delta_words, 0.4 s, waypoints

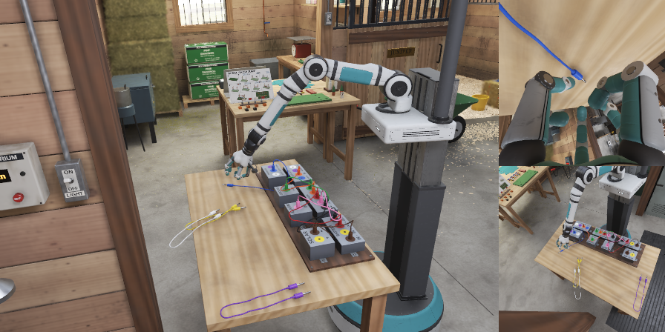R -124 828 1695, -51 84 16, -82 -53 22, 46, tips 0 -31 146, 26 -9 108, 18 25 147, -18 25 146, -26 -8 109. Base. Camera 891, -2 42 91, 100 5 0

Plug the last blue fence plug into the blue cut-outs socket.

R left 1 down 7 away 2 tipnear 1 cw 1t500500500i500500500m500500500r500500500l500500500 B500500500
